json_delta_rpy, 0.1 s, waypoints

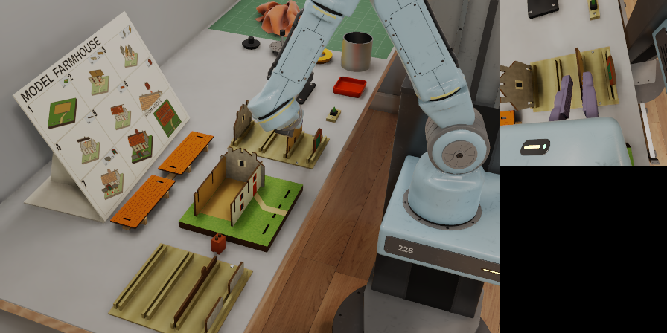R 53 -341 87, -79 0 -62, 0 100 0, 17. Base. Camera 1222 25 838, -75 -31 -58, -38 93 0

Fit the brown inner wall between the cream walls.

{"arm": {"position": {"x": -13.9, "y": -5.7, "z": -30.0}, "rotation": {"roll": 0.1, "pitch": 0.0, "yaw": 0.0}}, "base": {"forward": 0.6, "left": 0.0, "turn_left": 0.0}}
